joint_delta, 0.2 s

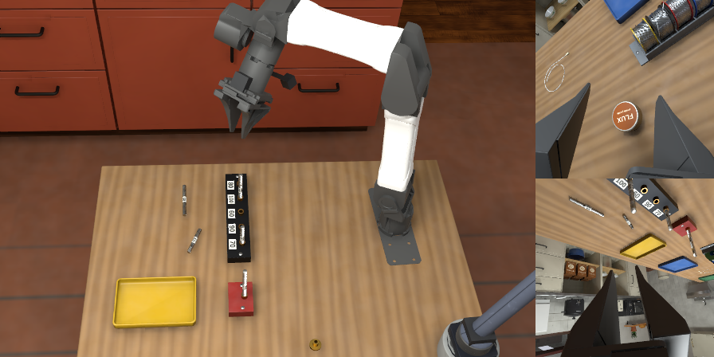R joints -31 6 84 80 53 -77, 374 -407 197, 43 44 -79, -75 66 -5, 24. L joints -35 -63 165 32 56 107, 286 300 111, 82 -11 -57, -49 -64 -59, 75. Camera 461 502 1129, -10 -64 -76, -99 11 4

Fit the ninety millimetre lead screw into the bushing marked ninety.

R439560554536411317500
